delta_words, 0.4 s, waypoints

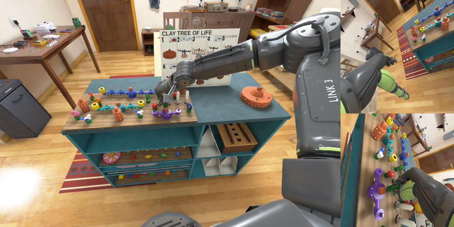R -22 415 493, 13 97 23, -87 0 50, 0, tips 15 38 124, 24 54 126, 6 52 125, -10 40 59, -21 40 53. L -487 272 138, 0 100 1, 30 1 -95, 96, tips 15 12 123, 21 -106 124, 4 -106 125, -13 -107 122, -28 -104 102. Base. Camera 475, 0 71 71, 100 0 0

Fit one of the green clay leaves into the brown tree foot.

R up 41 near 1 tipaway 0t503515495i497490496m500493497r500501498l500501498 L near 1 tipaway 0
